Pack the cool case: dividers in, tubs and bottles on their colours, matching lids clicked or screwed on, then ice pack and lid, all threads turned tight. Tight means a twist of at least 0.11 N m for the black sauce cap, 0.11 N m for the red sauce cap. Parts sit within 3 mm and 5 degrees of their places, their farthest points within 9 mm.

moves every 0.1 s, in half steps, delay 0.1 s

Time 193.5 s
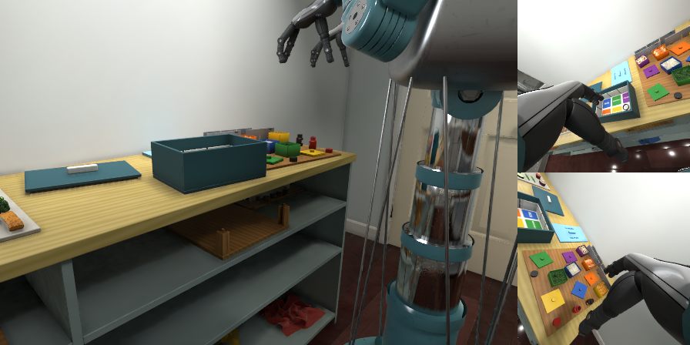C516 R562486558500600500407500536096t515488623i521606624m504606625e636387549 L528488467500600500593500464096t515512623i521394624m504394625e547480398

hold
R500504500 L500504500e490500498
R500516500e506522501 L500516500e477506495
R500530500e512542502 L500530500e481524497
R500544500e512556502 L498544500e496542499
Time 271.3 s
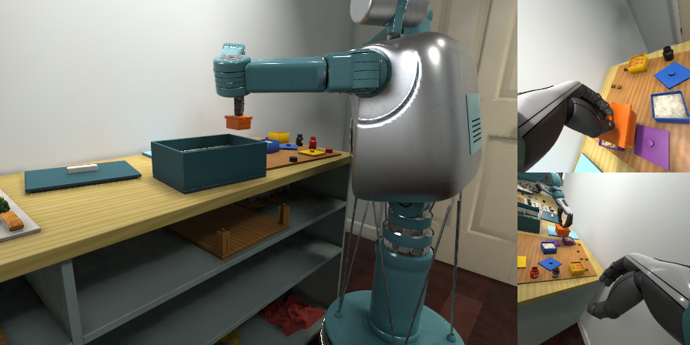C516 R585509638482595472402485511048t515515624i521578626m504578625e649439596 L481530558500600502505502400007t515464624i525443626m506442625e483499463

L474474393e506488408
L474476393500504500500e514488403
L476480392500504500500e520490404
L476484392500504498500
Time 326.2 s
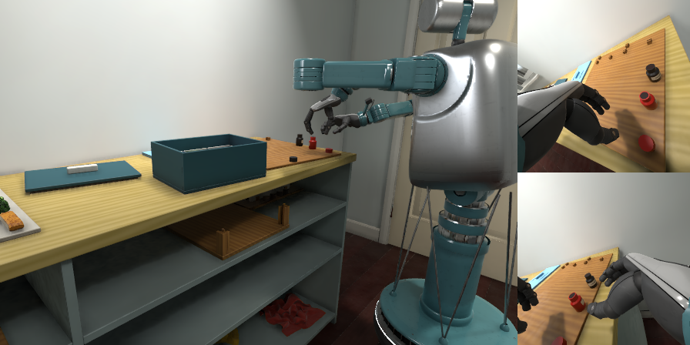C516 R574550593429544445439500579048t515515624i521578626m504578625e688524632 L559546559499600500600501495040t515481624i524426625m507426625e536496504

L543536518e515492558
L522534509e509498531
L507526505e504498514
L502516500e501494504
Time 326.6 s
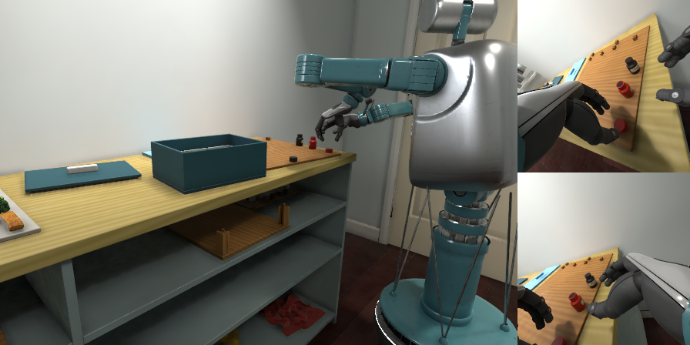C516 R574550593429544445439500579048t515515624i521578626m504578625e688524632 L568553563499600500600501496040t515481624i524426625m507426625e539494517

L500508500e500490502
hold
hold
hold
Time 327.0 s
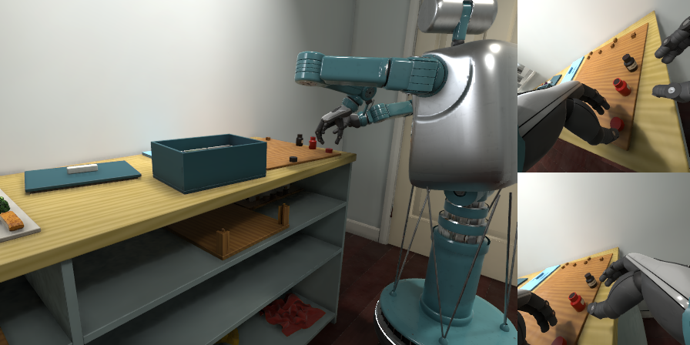C516 R574550593429544445439500579048t515515624i521578626m504578625e688524632 L568556563500600500600500496040t515481624i524426625m507426625e539493518

L500518500e503498506
L500534500e506496513
L500536500e504502512
L500526500
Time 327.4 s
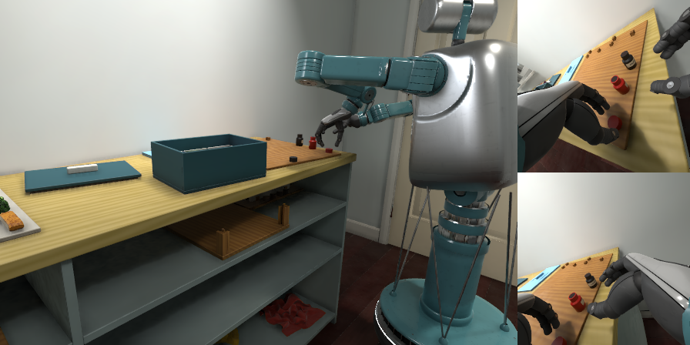C516 R574550593429544445439500579048t515515624i521578626m504578625e688524632 L568559563500600500600500496040t515481624i524426625m507426625e539492519

L500516500
L500510500t500497500i500503500m500503500
L500506500t500495500i500505500m500505500
L500504500t500495500i500505500m500505500
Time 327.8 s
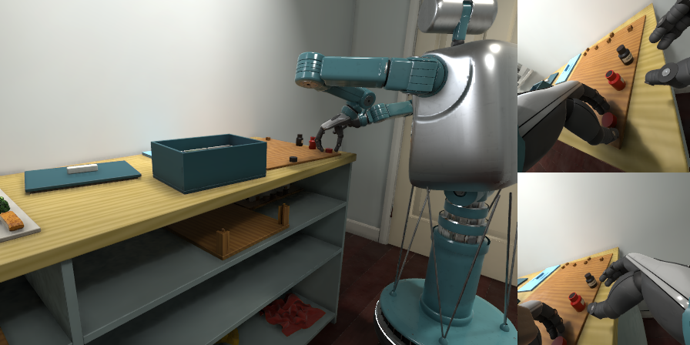C516 R574550593429544445439500579048t515515624i521578626m504578625e688524632 L568563563500600500600500496040t515481624i524426625m507426625e540494520

Lt500495500i500505500m500505500
Lt500495500i500505500m500505500
Lt500495500m500504500
Lt500497500i500501500m500501500
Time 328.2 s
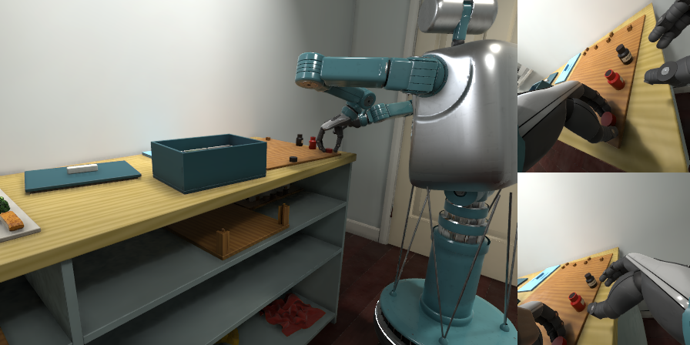C516 R574550593429544445439500579048t515515624i521578626m504578625e688524632 L569563563500600500600500496029t515477625i524433626m507433625e540494520

Lt501484496i499507498m499507497
L498500500t502472491i498514496m499513495
L498488500t503472490i498514496m499513495
L498472502t501482494i498510497m500509497
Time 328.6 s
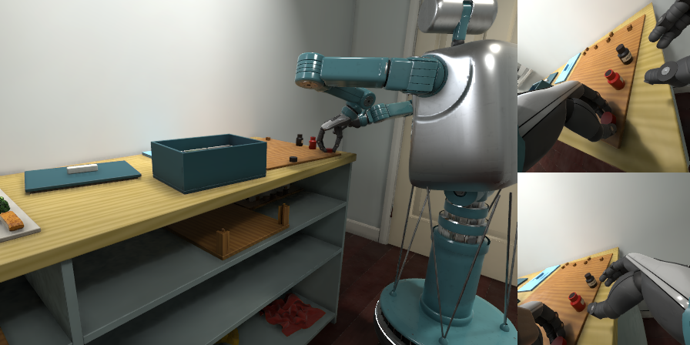C516 R574550593429544445439500579048t515515624i521578626m504578625e688524632 L569564563500600500600500496020t515472624i524436625m506436625e540494520

L491454509500496500500t501488497i499506498m500506498e504454499
L481442521500492500500t500492498i499505499m500504499e508436501
L469436537500488500500t500494499i499503499m500503499e512428502
R495504497 L461438548500486500500t500496499m500502499e513440504
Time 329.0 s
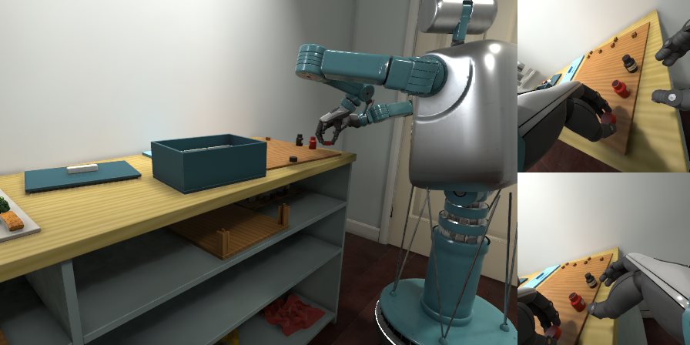C516 R574550593429544445439500579048t515515624i521578626m504578625e688524632 L567557564500600500600500498020t516471624i524437625m506436625e540486519

R473518480500500502500 L457446551500484500500t500497499i499502499
R448534461e446530466 L459460549500486500500t500498499m501501499
R438538453 L465484538500488502500i500501500
R443534454 L476508528500492502500t500493498i500503499m500502499
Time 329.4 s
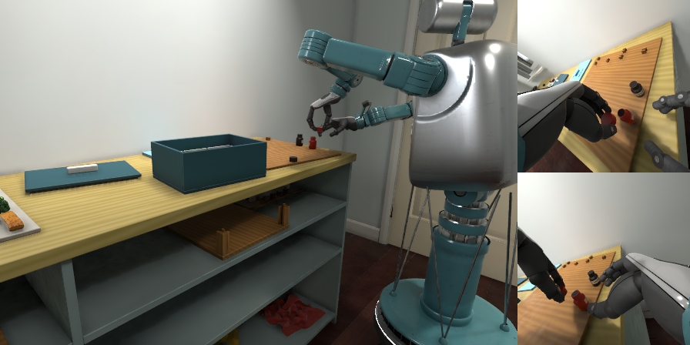C516 R569554589429543445439500579048t515515624i521578626m504578625e682527628 L558544575500600500600500509022t515473624i523436625m506436625e542477521

R454528464 L488520516t500488497i499505498m500505498
R464522473 L497520507500498500500t501483495i499509497m499508497
R477514481 L500512500t502481495m499509497
R486508488t500504500i500497500m500497500 Lt502480494i498510497m499509497
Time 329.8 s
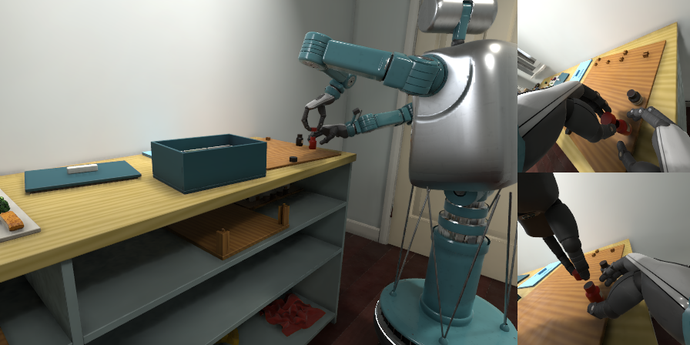C516 R558560581429543445439499579048t515515624i521578626m504578625e672533619 L555546579500600500599500513020t515472624i524437625m506436624e543479524

R493504495t500506500i500495500m500495500 Lt502481495m500509497
R497502496i500495500m500495500 Lt501484495i498509498m500508497
Rt500505500i500494500m500495500 Lt501486496i499508498m500507497
Rt500504500i500494500m500495500 Lt500489497i499506498m500505498
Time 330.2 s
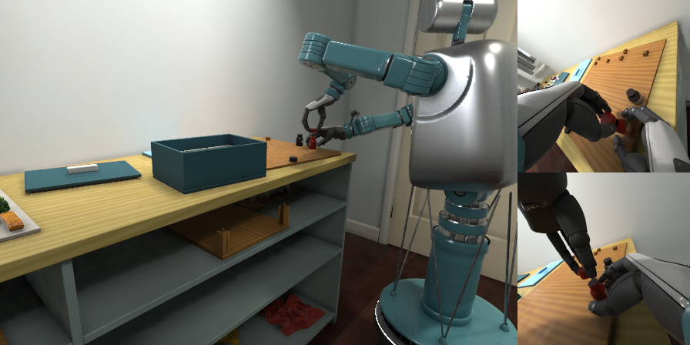C516 R556561580428543445439499579039t515520625i521574626m504574625e671534617 L555547579500600500599500513019t515471624i523437625m506437625e543479524

Rt500504500i500494500m500495500 Lt500492498i499504499m501504499
Rt500504500i500494500m500495500 Lt500495499i500503499m501503499
Rt500505500i500494500m500495500 Lt500495499m500502499
Rt499500500i500499500m500495500 Lt500496499i500502499
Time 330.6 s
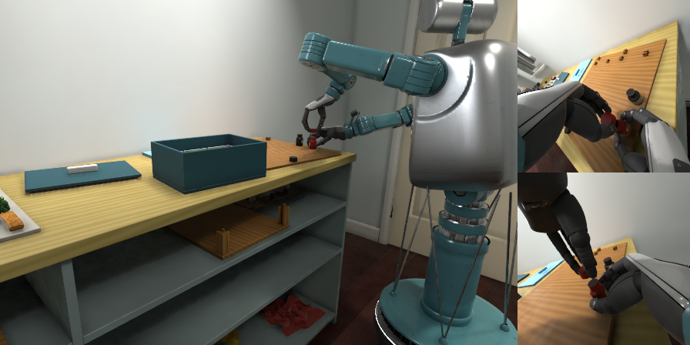C516 R556561580428543445439499579028t516524625i521567626m504568625e671534617 L555547579500600500599500513021t515472624i524436625m507436625e543479524

Rm500497500 Lt500496499
Rt501516496i500489497m500496498
R500502500t503531489i499480493m500492496 Lt501492498i499504499m500504499
Rt504540482i499474489m500488494e496494503 Lt501488497i499506499m500506498
